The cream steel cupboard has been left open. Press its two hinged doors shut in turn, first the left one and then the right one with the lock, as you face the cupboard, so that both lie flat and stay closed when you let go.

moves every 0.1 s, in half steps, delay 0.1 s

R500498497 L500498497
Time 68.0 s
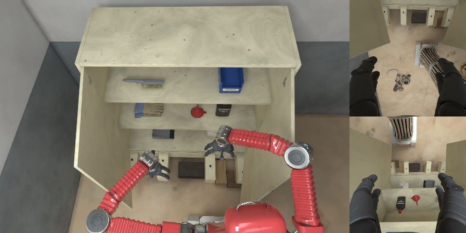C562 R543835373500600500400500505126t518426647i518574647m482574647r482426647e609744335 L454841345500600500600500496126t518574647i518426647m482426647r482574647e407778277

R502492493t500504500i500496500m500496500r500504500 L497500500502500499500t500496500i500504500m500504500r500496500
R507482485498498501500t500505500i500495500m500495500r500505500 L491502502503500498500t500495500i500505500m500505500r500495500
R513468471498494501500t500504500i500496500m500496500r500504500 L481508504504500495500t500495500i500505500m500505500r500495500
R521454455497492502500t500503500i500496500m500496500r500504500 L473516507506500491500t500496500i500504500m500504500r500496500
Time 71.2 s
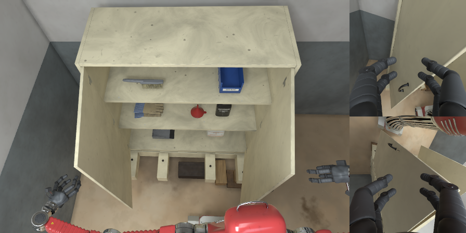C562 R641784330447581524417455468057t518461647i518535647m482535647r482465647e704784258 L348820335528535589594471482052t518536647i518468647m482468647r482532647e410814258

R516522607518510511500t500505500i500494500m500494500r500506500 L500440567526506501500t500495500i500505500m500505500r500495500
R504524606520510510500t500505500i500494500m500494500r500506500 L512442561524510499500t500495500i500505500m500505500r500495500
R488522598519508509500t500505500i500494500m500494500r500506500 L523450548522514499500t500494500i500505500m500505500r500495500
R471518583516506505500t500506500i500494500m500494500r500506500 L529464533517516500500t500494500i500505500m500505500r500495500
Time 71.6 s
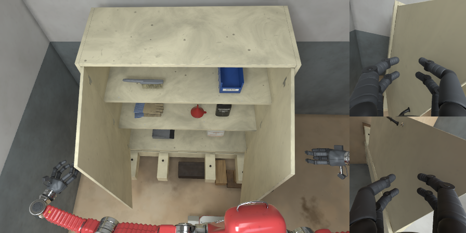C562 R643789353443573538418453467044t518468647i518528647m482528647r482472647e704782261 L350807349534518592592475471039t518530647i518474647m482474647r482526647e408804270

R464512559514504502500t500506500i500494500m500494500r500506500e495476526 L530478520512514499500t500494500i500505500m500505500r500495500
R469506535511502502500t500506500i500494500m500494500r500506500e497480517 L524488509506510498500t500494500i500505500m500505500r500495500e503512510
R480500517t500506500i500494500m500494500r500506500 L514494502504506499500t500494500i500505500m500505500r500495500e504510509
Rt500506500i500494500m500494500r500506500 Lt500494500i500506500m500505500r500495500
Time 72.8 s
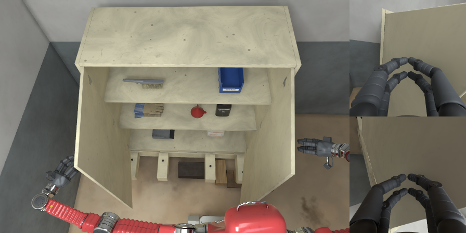C562 R636791365442568545419454464000t518491646i518507647m482507647r482493647e703777268 L356803353543510590589478460000t518507647i518493647m482493647r482507647e408804275

Rt500504500i500498500m500497500r500503500 Lt500480489i500529483m500528483r500472483
Rt500503498i500494497m500493497r500507497 Lt500477487i500532479m500532479r500468479
Rt500504498i500492497m500492497r500508497 Lt500485492i500522488m500522488r500478488
Rr500508497 Lt500493496i500512494m500512494r500488494
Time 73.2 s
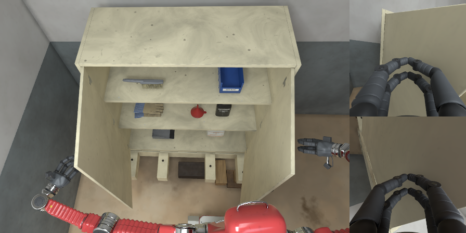C562 R636791365442568545419454464000t518493646i518506647m482506647r482494647e703777268 L356802353543510590589478460000t518505646i518495646m482495646r482505646e408804275

Lt500499499i500503499m500503499r500497499
L508496501500504500500t500499499
Rt500504498i500494497m500493497r500507497 L518496501502510499500i500503498m500503498r500497498
L530496503504514499500i500503498
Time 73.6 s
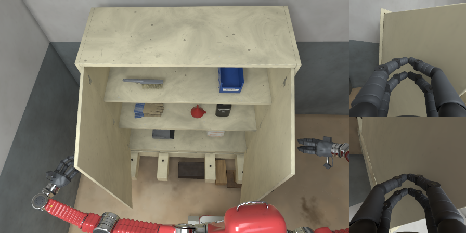C562 R636791365442568545419454464000t518493647i518505647m482506647r482494647e703777268 L357802353545510589588478458000t518507646i518494646m482494646r482506646e408804275

Rm500494497 L542496506506516501500
R499498498r500506497 L549498509503518500500t500498499
Rt500503499i500495498 L553498508503518500500
Rt500503498 L563498511504520499500r500498499
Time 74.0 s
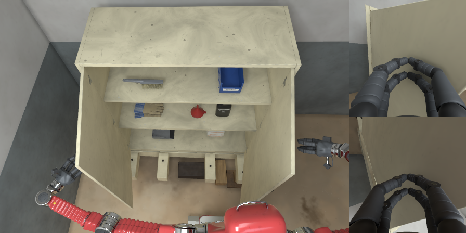C562 R635791365442568545419454464000t518493647i518505647m482506647r482494647e703777268 L367802355556508583582479447000t518507646i518494646m482493646r482506646e409807276

L569500514504520499500
Rm500495497 L580498518504522499500
L592500524507522500500m500503499
Rt500503499 L597500531507520500500
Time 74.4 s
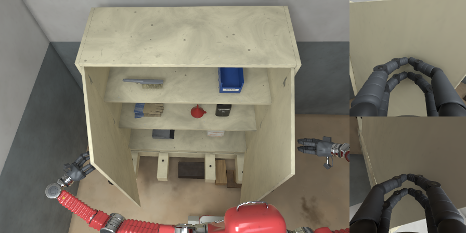C562 R636791365442568545419454464000t518492646i518505647m482506647r482494647e703777268 L383802358568505573573481434000t518507646i518494646m482493646r482506646e412817276

Rr500505498 L600498536506518498500
L598496542506514498500t500487493i500519490m500519490r500481490
L596498546508512497500t500476485i500533477m500534477r500467477
Ri500496498m500495498 L593498549508508497500t500471480i500540468m500540468r500461469
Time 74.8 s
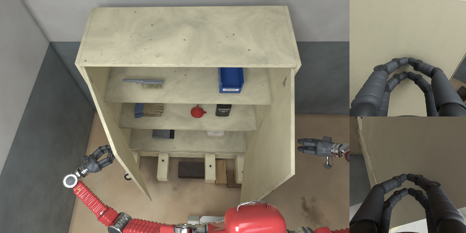C562 R636791365442568545419454464000t518492646i518505647m482506646r482494647e703777268 L405802367576501565564484425000t518506645i518495645m482495645r482505645e417828278

L591498553506506498500i500539469m500539469r500461470
Rr500504498 L590498558506502498500
Rt500503499 L586498563506500498500t500472482m500539470
L583500566505498496500e533530538
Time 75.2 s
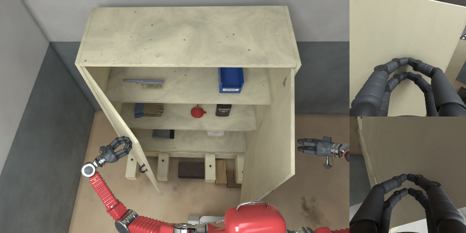C562 R636791365442568545419454464000t518492646i518505647m482506647r482494647e703777268 L426802379579497562561487422000t518505644i518496645m482495645r482504644e424837283

L578498569505496496500i500540470m500540470e534528540
Rm500496498 L575498572505494496500t500472482r500460471e532522541
L571498577503492498500i500540469r500460470e534516542
Rt500502499 L569498581503490498500t500475483i500537472m500537473r500464473
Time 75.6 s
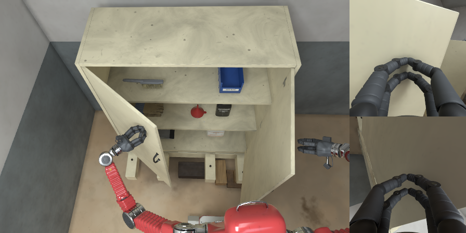C562 R636791365442568545419454464000t518492646i518505647m482506646r482494647e703777268 L443802395577494563562488423000t518504645i518495645m482495645r482504645e431842291

Rr500504498 L565498586502488496500t500481488i500530480m500529480r500472480
Rt500502498 L560500585502486496500t500487493i500521488m500521488r500480488
L554500587502484496500t500494496i500511494m500511494r500490494
L548500586500484497500t500501499i500501499m500501499r500499499
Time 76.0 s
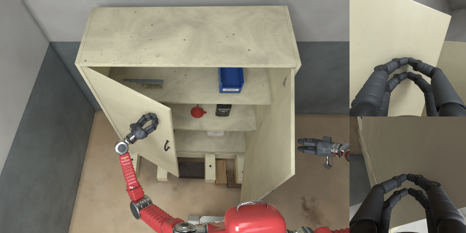C562 R636791365442568545419454464000t518492646i518505646m482507646r482494646e703777268 L457802414571491569568487428000t518505645i518495646m482495645r482505645e438844302

L544498587500482497500t500501499m500501499r500499499
L537498584500482497500m500501499r500499499
L532500581499482498500
Rr500503498 L524500577499482498500t500506501i500495502m500495501r500506501
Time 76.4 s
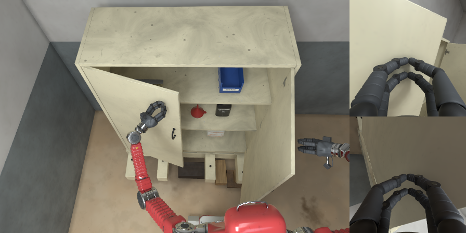C562 R636791365442568545419454464000t518492646i518505646m482507646r482494646e703777268 L467802433563489577576486436000t518508645i518494645m482493646r482507645e447842313

L520500572499484498500t500503501i500498502m500498501r500502501e539484543
L517500567497484500500m500499501r500501501e538482542
L513500562497484500500i500502500m500501501
L510500557497484500500t500499500m500502500r500498500
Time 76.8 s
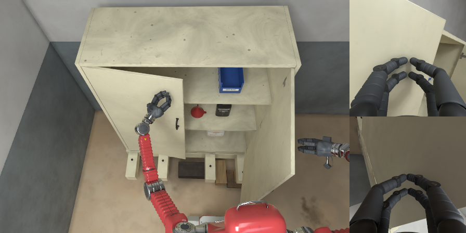C562 R636791365442568545419454464000t518492646i518505646m482506646r482493646e703777268 L471802448554489584582485445003t518511646i518492647m482491647r482509646e455838323

L507500554497484500500t500498501i500502500m500503500r500497501
Ri500497498 L507498547497486500500i500502500m500503500
L506498542497488500500t500497500r500497500
L506498538498490501500t500496500
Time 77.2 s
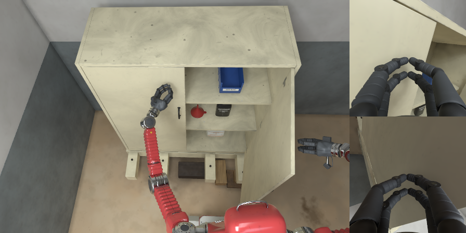C562 R636791365442568545419454464000t518492646i518505646m482506646r482493646e703777268 L473802460545490589587484454000t518509647i518494647m482493647r482508647e460834330

Rm500497498 L503498535498490501500t500495498i500509496m500508496r500491496
L503498528499492498500t500484491i500526485m500526485r500474485
L501496519499494498500t500480488i500531480m500531480r500469480
L502496509t500488493i500520488m500520489r500479488
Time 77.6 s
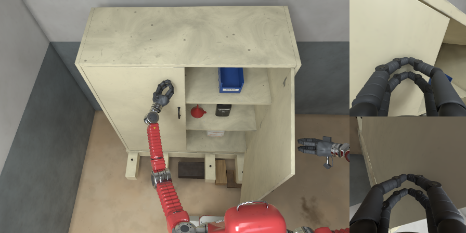C562 R636791365442568545419454464000t518492646i518505646m482506646r482493646e703777268 L474803467539491591590483460000t518507646i518497646m482496645r482506647e464829335

Rt500496501i500503501m500505501r500495501 Lt500495497i500509495m500509496r500489494
Rt500500501i500502501m500502501r500498501 Lt500500499i500502499m500502499r500495498
Ri500501501 Lr500495498
R498498501r500501500 L501496504t500499499i500500499m500499500r500495498
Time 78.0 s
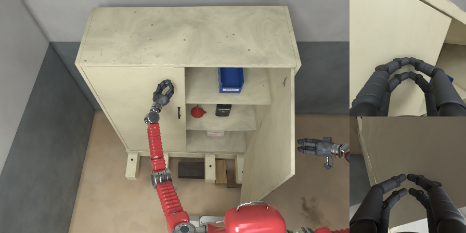C562 R636791365442568545419454464000t518491646i518507647m482509646r482491647e703777268 L474802467538492592590483461000t518509646i518497645m482497644r482508647e465828335

R488498504502500499500t500503500i500499500m500498500r500502500 L499496496t500514505i500484506m500483506r500512504
R475498506503498498500t500510495i500485492m500486493r500514493 L497496482t500539506i500451508m500452508r500545506
R459496505503496498500t500521487i500469479m500470480r500530480 L490498463t500560501i500432502m500436503r500564500
R449496508505496496500t500523484i500465475m500468476r500533476 L483500446t500547496i500432495m500433496r500553494e471544457
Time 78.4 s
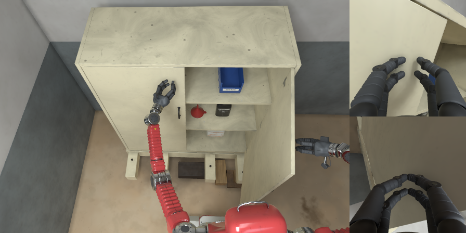C562 R632791365442568545419455463000t518494646i518505646m482506645r482494645e703776269 L474802464539491592590483460042t518537652i518479652m482478651r482536654e463830334

R441500514504498495500t500515491i500475485m500477486r500523486 L480504433t500528494i500445486m500445487r500528493e467550445
R436500517504498495500t500508495i500484492m500487493r500513493 L483502416t500510496i500481493m500481494e458552432
R423498517507496492500t500501499i500494497m500498499r500503498 L482496404i500501500m500501500r500502499e456546426
R413496519508496491500t500498500i500499499m500502500r500499500 L480494398t500499499i500509503m500508503r500500499e457542425
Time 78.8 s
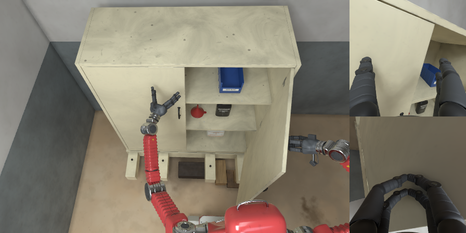C562 R619791369443568546418460459000t518494645i518504645m482505644r482494645e701770276 L470803449538492592591483461126t518576647i518417644m482417644r482576647e455841322

R402496529510496490500 L481496400t500498500i500505501m500506502r500499499e460538422
R400498539512496489500 L483498409e466532426
R401498548512496489500 L484498417i500500499m500501500e470524432
R405498550513498491500t500512494i500484491m500485492r500516491 L486498431m500501500
